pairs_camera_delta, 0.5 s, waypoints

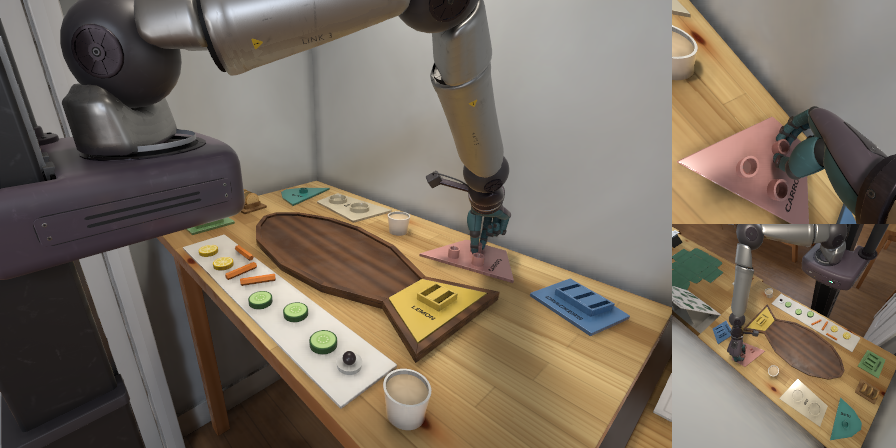R 320 50 832, 2 91 41, 54 -36 77, 16, tips 15 32 123, 23 64 125, 6 63 124, -9 40 61, -21 39 55. Base. Camera 413, -2 -91 -40

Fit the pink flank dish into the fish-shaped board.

position x=-27 y=-36 z=-29 rotation rx=-0.1 ry=+10.3 rz=+4.7 grip=-15 thumb thumb_x=+2 thumb_y=+20 thumb_z=-7 index index_x=-2 index_y=-12 index_z=-3 middle middle_x=+0 middle_y=-9 middle_z=-3 ring ring_x=-1 ring_y=+1 ring_z=-5 little little_x=+0 little_y=+2 little_z=-3 | base forward=+0 left=+0 turn_left=+0.0
